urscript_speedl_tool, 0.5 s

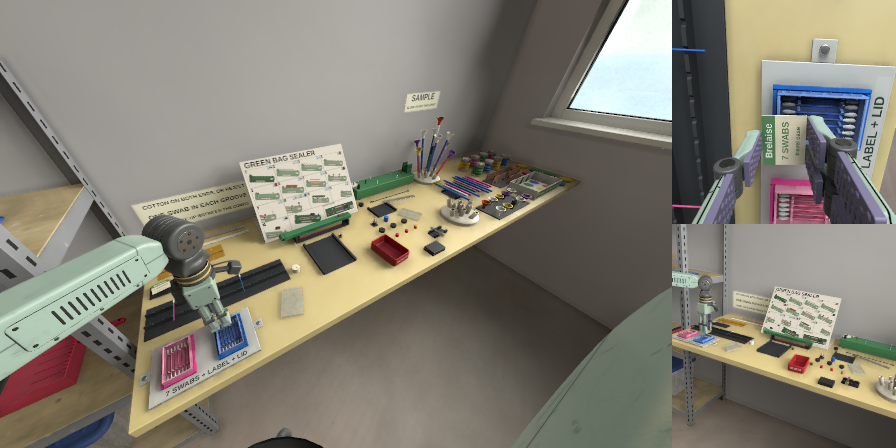R -287 498 305, -1 100 1, 55 1 -84, 37. Base. Camera 558, 0 59 80, 100 0 0

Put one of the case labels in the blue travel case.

speedl(in_tool([0.012, 0.055, 0.025, -0.01, -0.01, 0.07]), a=5)
rq_move(183)
set_base([0.000, 0.000, 0.000])
